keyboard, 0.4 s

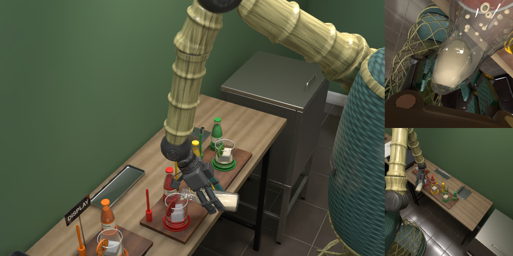R 72 991 1043, 52 86 -5, 9 0 100, 57. Base. Camera 1946, 0 57 82, 100 0 0

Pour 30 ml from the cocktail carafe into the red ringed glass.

> a1 r12 w1 k1 l7 x11
